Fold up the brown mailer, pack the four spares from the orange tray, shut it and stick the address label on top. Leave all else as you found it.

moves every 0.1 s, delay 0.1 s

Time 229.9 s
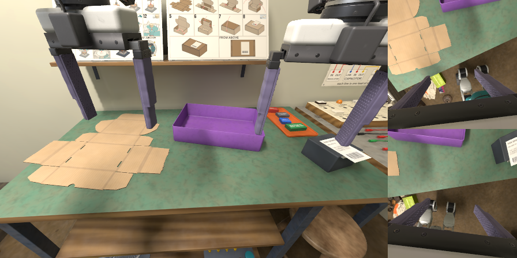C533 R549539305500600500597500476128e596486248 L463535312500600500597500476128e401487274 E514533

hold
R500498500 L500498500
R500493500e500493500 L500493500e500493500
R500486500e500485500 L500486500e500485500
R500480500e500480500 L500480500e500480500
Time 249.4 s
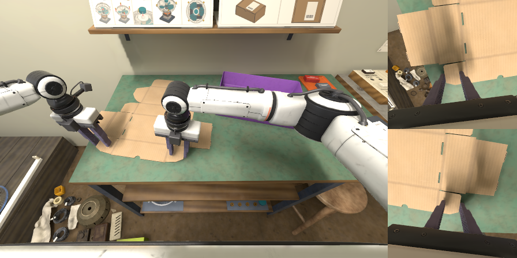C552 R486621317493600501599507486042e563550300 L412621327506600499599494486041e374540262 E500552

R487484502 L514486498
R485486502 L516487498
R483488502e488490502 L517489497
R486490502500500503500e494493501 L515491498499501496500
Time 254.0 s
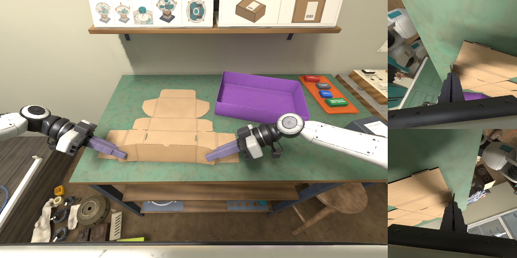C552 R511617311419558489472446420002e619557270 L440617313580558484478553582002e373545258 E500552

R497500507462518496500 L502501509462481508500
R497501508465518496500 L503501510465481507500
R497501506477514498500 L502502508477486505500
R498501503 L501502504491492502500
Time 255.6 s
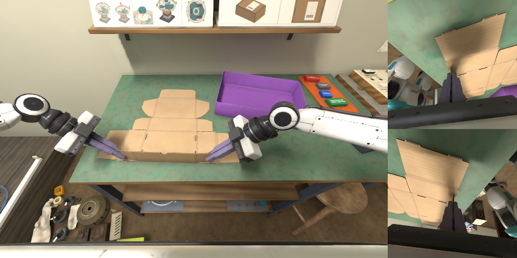C552 R512617310440580496520510403002e617550276 L439617313559580492526490596002e370540252 E500552

R496499507514478487500 L504498506514522511500
R496499508514476487500 L505498507514523512500e508493518
R493497509515469482500e464482533 L509497509516531516500e513491528
R489496512516461478500e450476540 L512496510517540520500
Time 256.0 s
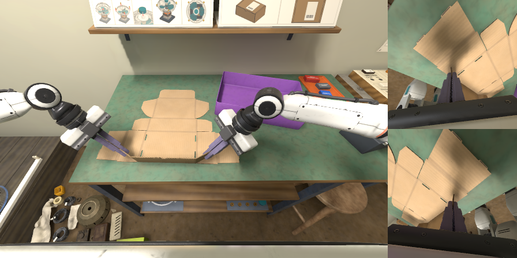C552 R510616313459591494561522424002e606546286 L441617315541591492565478572002e373538260 E500552

R485496512513455478500 L516495510514545521500
R485496510507459480500 L515497509508541518500
R495499506502488491500 L505501505502513508500
R506502501498519503500 L493504501498482496500
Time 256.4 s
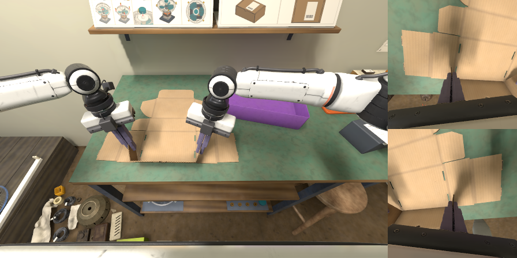C552 R505615316483598490594513467002e587540297 L446615318515598489596488527002e382536274 E500552

R513504496495538510500 L487506496494462490500
R514505494493543510500e542508477 L487506494492457489500e478503467
R509503496494529505500e523502486 L492505496494471495500
R503501498497512499500 L497502499497488501500
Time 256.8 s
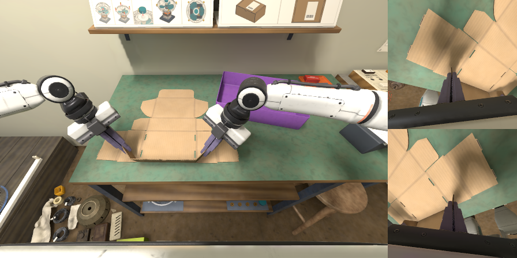C552 R510616314462592496564523426002e604544288 L441616316537593493569478569002e373538261 E500552

hold
hold
R500501501500502496538 L500500501500497503538
hold
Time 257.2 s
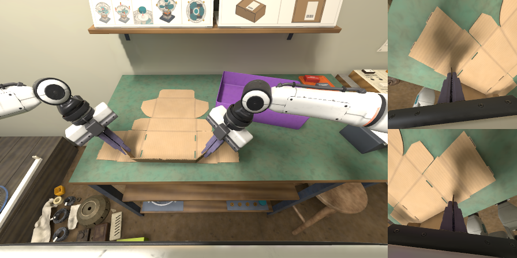C552 R510616313462593496563522425002e604544288 L441616316537593493567478571002e373538260 E500552

hold
hold
hold
R501500501 L500500500
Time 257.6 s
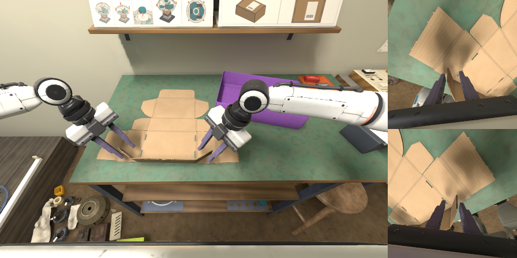C552 R510616314465593496562520425040e603544289 L441616316535593494567480572040e374537261 E500552

R502497501 L499498500
R506486501 L495487501
R510474502500500500500 L490474503500501500500
R514469503502495500500 L486468504502505500500
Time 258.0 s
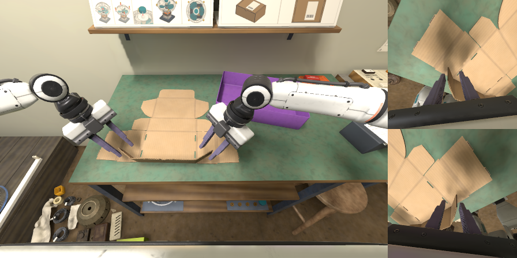C552 R513610314465594496562520424040e605541288 L439611316535594494567480571040e373536260 E500552

R517470504505489501500 L483470506505511499500
R517482508509480501500 L484482509508520498500
R515496510512473501500 L486495512512527498500
R514503512513470501500e507499494 L487502513514530498500
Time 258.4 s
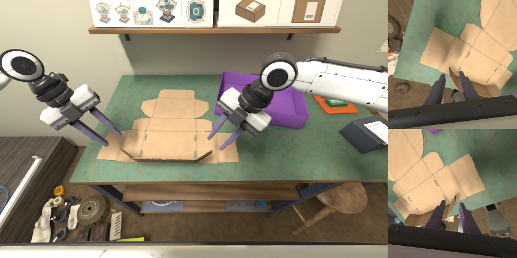C552 R520602317464593498580530448040e611538284 L432602320535593496583470547040e371534257 E500552

R514503513514469501500 L487503513514531498500
R510503517513471500500 L491504517512529499500
R505505523511476497500 L497505525511525501500e510499519
R498507535506486492500 L505508535507515507500e519498531
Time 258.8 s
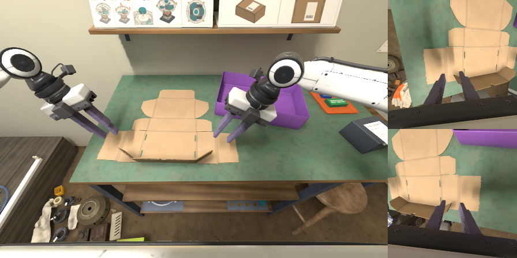C552 R524604325465594501593535492040e611538284 L428604328535593498593465501040e373535261 E500552

R492508545501495488500 L512508544503504513500e531499544
R488509550500499485500 L516510549501500515500e543497552
R486512550500500485500 L517512549501500515500
R488521541500501488500 L515521540501499512500
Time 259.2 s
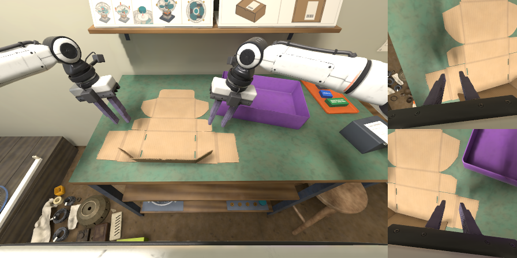C552 R519608346484599499599516497040e587537298 L434608349516599499599484496040e391534282 E500552

R492528528501501492500 L510528527501499509500
R497520514 L505520514
R499507504501500498500 L501507504
R500500501
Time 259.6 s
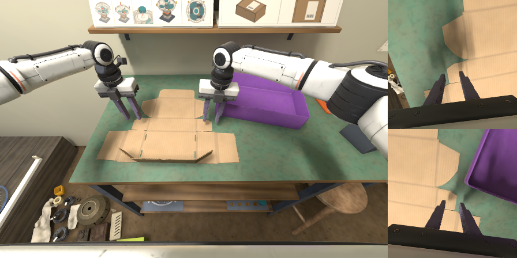C552 R517616354492600500600508497040e574540300 L437616356508600499600492497040e401537289 E500552

hold
R500502501 L500503500
R499512501 L500512498500499500500
R498521502500499500500 L498521497500498500500
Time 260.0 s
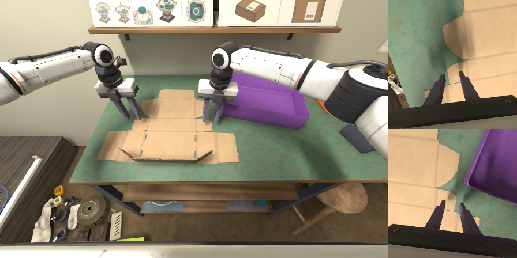C552 R517618354492600500600508497040e574541301 L437618356508600500600492497040e400538289 E500552

R499521502500498500500e494508500 L498521497
R499515501e497504499 L500514499
R498507500 L502507500
R496502500 L505502500
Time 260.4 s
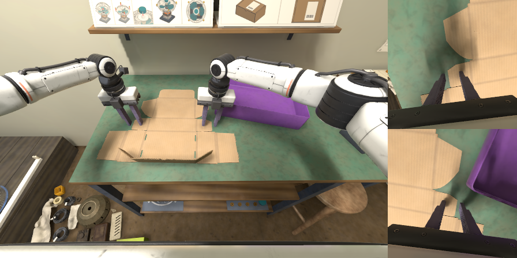C552 R516625355492600500600508499040e571544301 L436625355508600500600492499040e401541289 E500552

R493501500 L508502500500500500500
R491501500 L511502500
L510502500
R497500500500500501500
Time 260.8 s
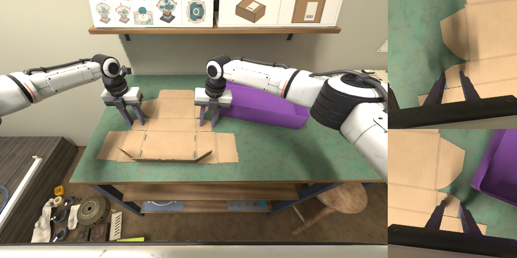C552 R514625355493600500600507499041e569544301 L438625356506600500600494499041e402541290 E500552

R497498500 L505499500
R497494500 L505496500
R496489500 L506491500
R495486500 L507486499
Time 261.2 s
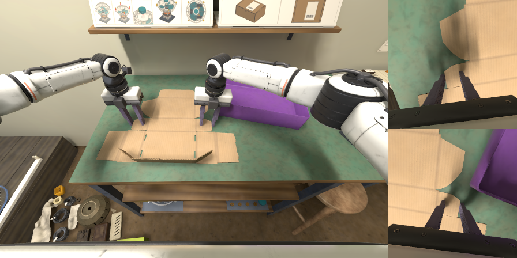C552 R514623354493600500600507499041e570543301 L439623355506600500600494499041e402541289 E500552

R492485500 L509484499
R489484500 L511484500
R486485499 L514485500
R484487499 L517486500e505491504
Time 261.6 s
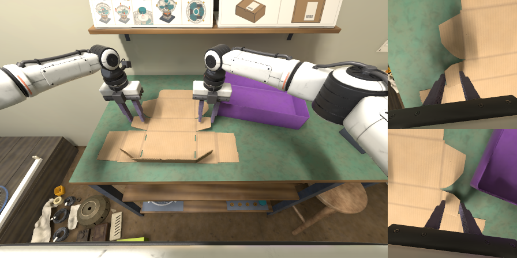C552 R512616355494600500600506498041e568540302 L441617355506600500600494499041e402538290 E500552

R483489499 L518488500
R486490500500500503500 L513490500500500497500
R504490501500500508500 L496490500500500492500
R517493500501500516500e550503492 L483493500500500485500
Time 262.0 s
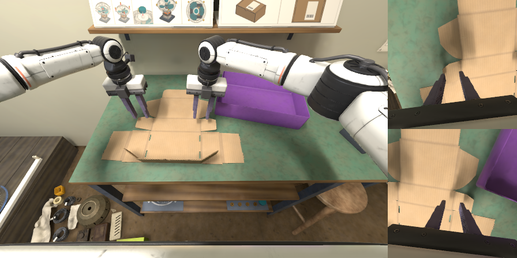C552 R508611354488599500599512499040e569538301 L445611355512599500599488499040e401536289 E500552

R523504500504501525500 L478503500502499475500
R521513500507502531500 L479512501505498468500
R514518500508504534500 L485519502508496466500
R507519501509506533500 L493520502509494467500
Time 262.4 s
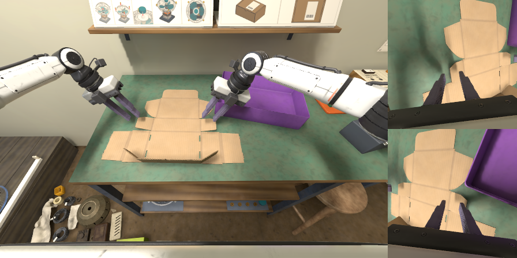C552 R516615355447584509585553499040e599551290 L437616356553584508585447499040e388547277 E500552

R498512502509506529500 L502511501507493471500
R490502502507506524500 L510501501506494476500
R485497501503504517500 L515497501503497483500e501514493
R484499500501501511500 L517499500501499489500e504508500
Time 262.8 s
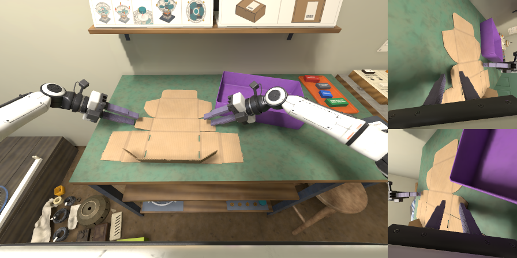C552 R513618355422558522560580499040e606565278 L440618356579558519560420499040e386558271 E500552

R488503501 L512503500500500495500
R496506500 L504506500
R499506499 L501506500
R500506499499500500500
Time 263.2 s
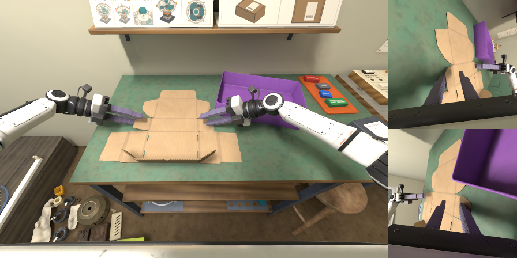C552 R510618356419554522556583500040e604568278 L442618356582554520556417499039e387560271 E500552

hold
hold
R499505499499500499461 L501505500500500501461
hold
hold
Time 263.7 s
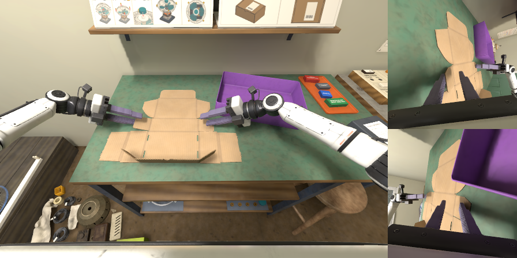C552 R510618356419554523555583499040e604568278 L442618356581554520556417499039e387560271 E500552

hold
hold
hold
hold
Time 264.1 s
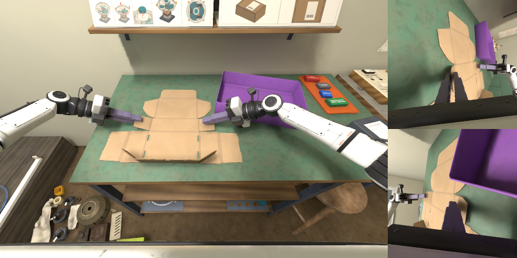C552 R510619355419555522556583499000e604568278 L443618356582554520555417499002e387560271 E500552

L498505499499500501500
hold
hold
R509489498499499495540
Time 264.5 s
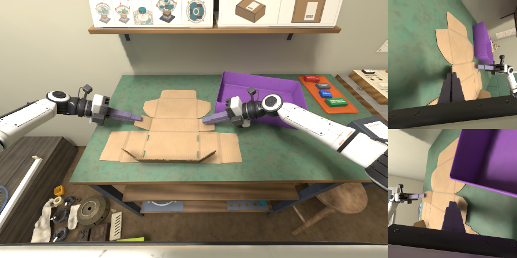C552 R510619355419555522556583499000e604568278 L443618356583553520554416499002e387560271 E500552

R516479496498498489500e513470508
R511487497495497479500
R503501499492496470500
R501505501491496465500
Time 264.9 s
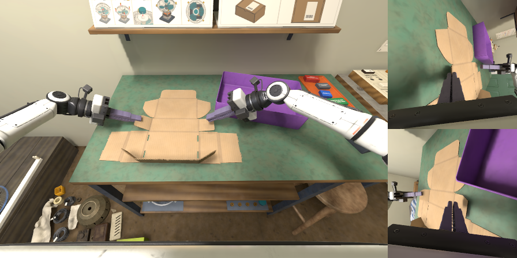C552 R514614354434573516574567497025e603553287 L443618356582553520554416499002e387560271 E500552

R503504501492496464500
R504502501492496465500
R504501501493496467500e436473524
R502500500495497479500
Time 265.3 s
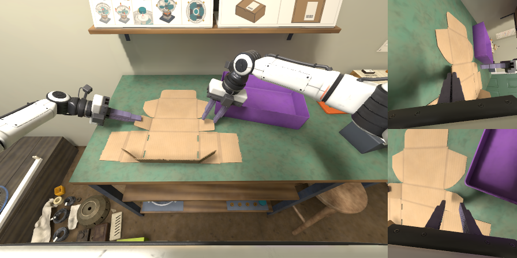C552 R516616355480598503598520497040e578540300 L443618356583553520554416499002e387560271 E500552

R501499500
hold
hold
hold
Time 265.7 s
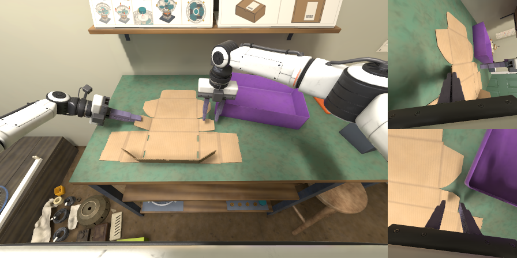C552 R517615354492600500600508499040e573539301 L443618356582553520554416499002e387560271 E500552

hold
R499501500
hold
R499501501
hold
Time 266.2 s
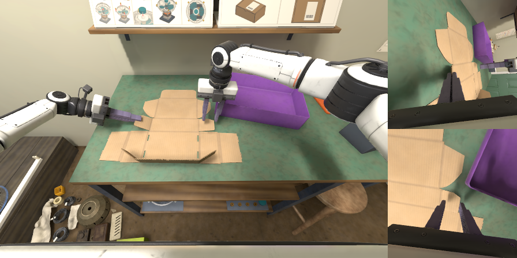C552 R516616355492600500600508499040e573539301 L443618356583553520554416499002e387560271 E500552

hold
hold
R505513500
R509524499
R507523500
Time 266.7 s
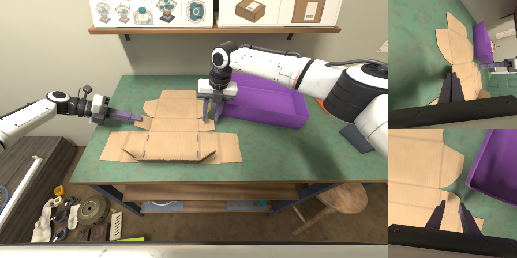C552 R518620354492600500600508499040e574542300 L443618356583553520554416499002e387560271 E500552

R502515500
R497507500
R495503500
R492501501
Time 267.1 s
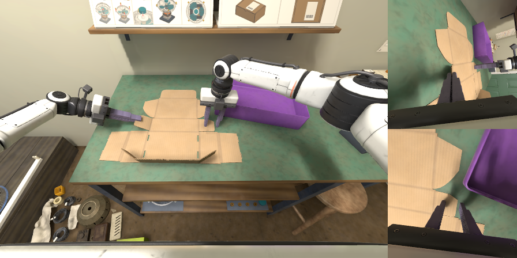C552 R518625354492600500600508499040e573544300 L443618356583553520554416499002e387560271 E500552

R491501501
R492498500
R495495500
R496490500
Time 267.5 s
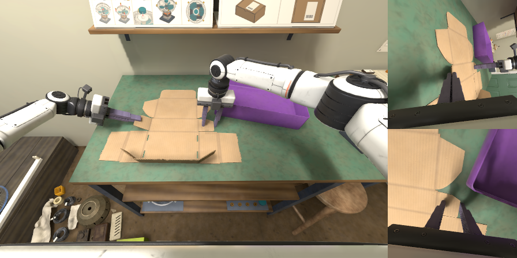C552 R516624354493600500600507499041e571543301 L442618356582553520554416499002e387560271 E500552

R495487500
R493486500
R490485500
R487485500
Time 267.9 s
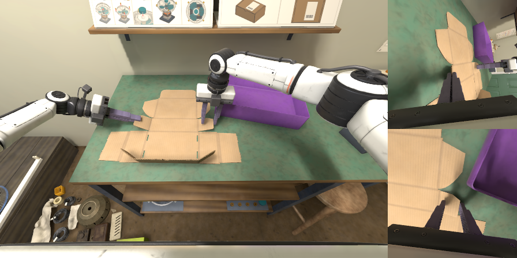C552 R515619355493600500600507499041e571541301 L442618356582553520554416499002e387560271 E500552

R485487500
R484488500e492491501
R488489501500499502500
R502491501501500508500
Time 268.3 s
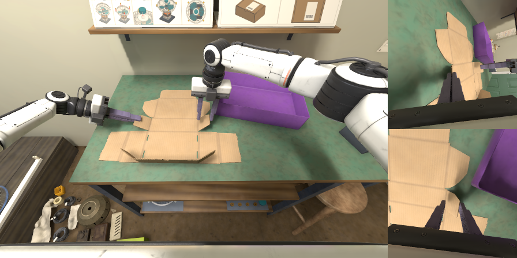C552 R510613354493600500600507499040e567538302 L443618356582553520554416499002e387560271 E500552

R517493500501500516500
R524503500503501525500
R521513501506502531500
R514519501509504534500
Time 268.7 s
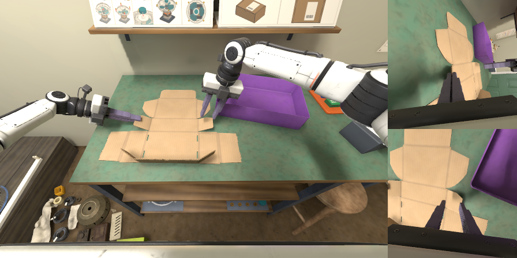C552 R516613354465593504593535499040e593546294 L443618356582553520554416499002e387560271 E500552

R506519501509506534500e545543460
R498511502508506529500e527536467
R489502503507506523500e512529476
R480498502504504517500
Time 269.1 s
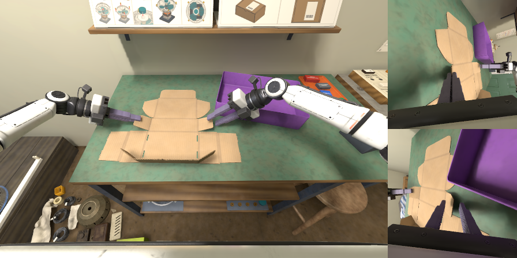C552 R518618355427566518567574500040e607562279 L442618356582553520554416499002e387560271 E500552

R476499501501502511500
R483503501500501505500
R494507501
R499505500
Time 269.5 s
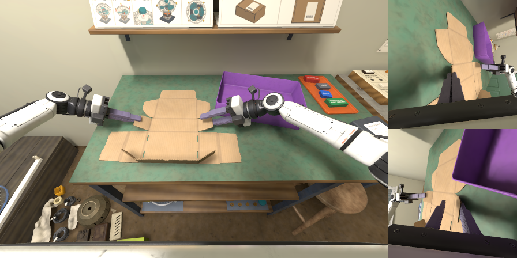C552 R510619355419555522556583499040e604567278 L443619356582553520554416499002e387560271 E500552

hold
hold
R500504500499500500460
hold
hold
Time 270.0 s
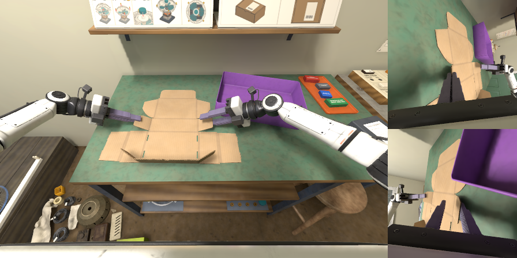C552 R510619356419554522555583499040e604568278 L443619356582553520554416499002e387560271 E500552

hold
R499501500
hold
hold
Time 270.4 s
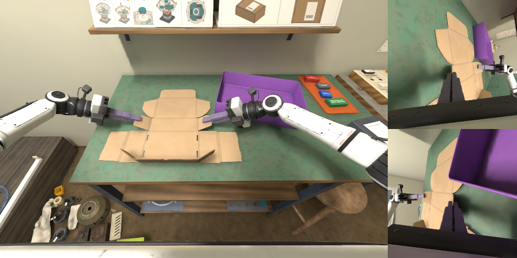C552 R510620355419555522556583499002e604568278 L442619356582553520554416499002e387560271 E500552

hold
R497495496507493497500 L502501496507507505500
R497491492514486493500 L502496492514514508500
R497490486519479491500 L502494486520521510500
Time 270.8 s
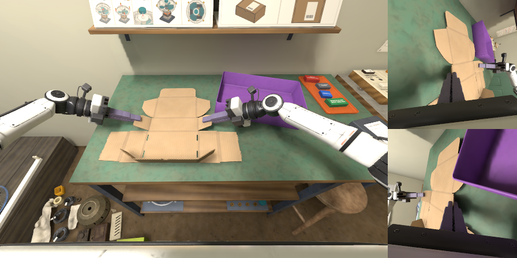C552 R510618354421556523560579511003e605566278 L443617355581555520558420487002e385559270 E500552

R498492483522474489500 L501495482523525511500
R499495482523472489500 L499499481525527512500
R501498483524471489500e501493504 L497503482525529512500
R502503484525469488500 L496507485526530512500
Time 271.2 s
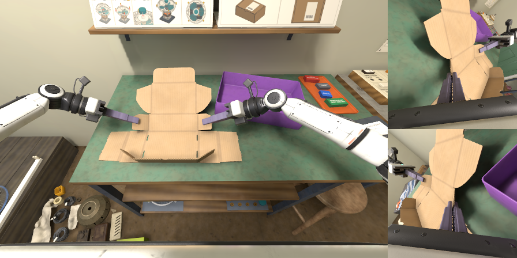C552 R510615348422560516557559557003e608565278 L443614348579560512555440442003e382557267 E500552

R503506488526468488500 L495509489528530511500
R502506492529470488500 L495510492531529511500e496496496
R502507494532472488500 L496509495534528512500
R501506496535472488500 L498508497537528511500
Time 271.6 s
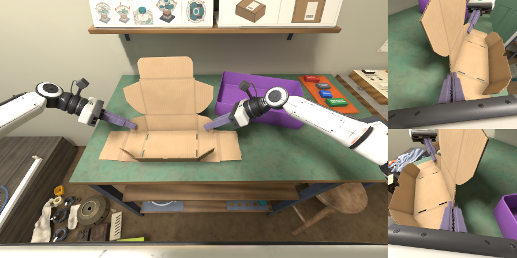C552 R512617344426566512530517594003e608564277 L440616345575566509527482405002e381557265 E500552

R500505499537472488500 L500506499539528510500
R498502500539471488500e505497497 L501503500540529510500
R497499501541470488500 L503502498540531511500
R496498500540471488500 L506500497540531511500
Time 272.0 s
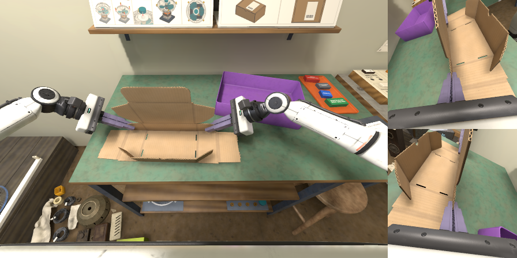C552 R513618343429568519485459590002e611564275 L439617344571568519484542410002e378558259 E500552

R494497498539472488500 L507499495538530511500e493499487
R493496496537473489500 L507500492535529510500
R492496494534475491500 L506502490531526509500
R493497494523482496500 L504504491521518507500
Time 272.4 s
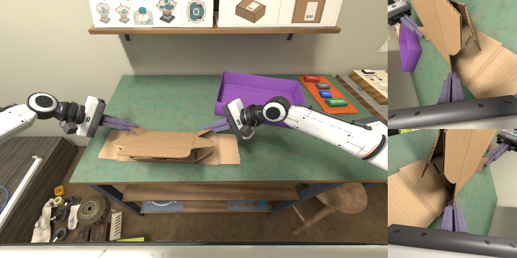C552 R511617342434569531446429545003e613564273 L442616343569566530448574458002e374558252 E500552

R495499496
R498500501492503506500 L500506499490497498500
R500499505477513512500 L498506503476487492500
R502500507469521514500 L497506506467479490500
